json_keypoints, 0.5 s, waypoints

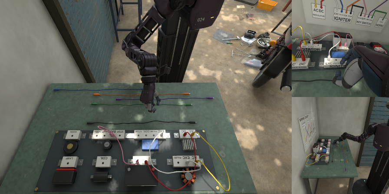R 431 -369 106, 38 32 -87, 70 -72 4, 10, tips 14 24 90, 15 55 92, 5 36 63, -8 34 56, -18 33 50. Base. Camera 704 -507 636, -54 17 -83, 31 95 0
{"arm": {"points": [385.4, -407.3, 209.8, 421.2, -358.1, 105.4, 441.7, -379.2, 106.6], "thumb": [14.5, 23.8, 90.3], "index": [14.6, 55.3, 91.6], "middle": [5.0, 36.5, 62.5], "ring": [-8.4, 33.7, 55.7], "little": [-17.6, 33.1, 49.9]}, "base": [0.0, 0.0, 0.000]}

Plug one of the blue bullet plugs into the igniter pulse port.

{"arm": {"points": [226.0, -447.6, 191.2, 227.7, -395.2, 82.3, 255.9, -404.6, 82.2], "thumb": [14.1, 23.4, 90.2], "index": [14.2, 55.8, 91.4], "middle": [5.0, 36.6, 62.7], "ring": [-8.4, 34.0, 55.5], "little": [-17.7, 33.1, 49.7]}, "base": [0.0, 0.1, 0.000]}
